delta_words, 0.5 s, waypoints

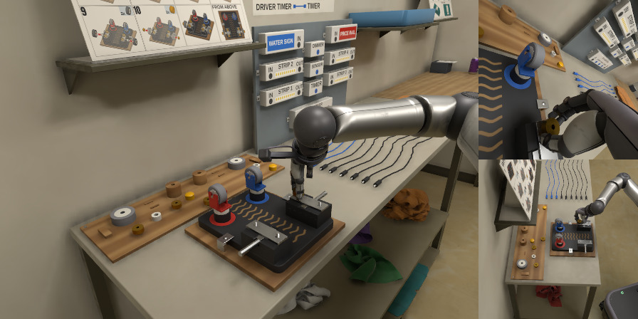R 112 348 612, -1 100 0, 9 0 100, 20, tips 12 23 105, 20 55 106, 5 55 106, -9 36 47. Base. Camera 426, -2 40 92, 100 5 0

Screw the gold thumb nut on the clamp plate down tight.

R left 1 near 1 tipaway 0 open 8t500496500i500505500m500505500r500499503 B500500500
